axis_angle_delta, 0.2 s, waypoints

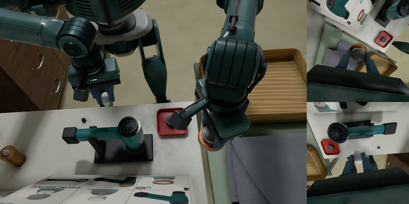R 425 -35 200, 0 0 -100, 0 -100 0, 23. L 606 198 255, 0 0 -100, -99 -14 0, 43. Base. Camera 812 80 710, -56 1 -83, 16 98 -9

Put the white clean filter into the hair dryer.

right position: 3.7 2.6 1.7; rotation: -0.84 -0.27 0.46 0.1; gripper: 1.6
left position: 0.0 0.0 0.0; gripper: 3.3
base: 0.0 0.0 0.0
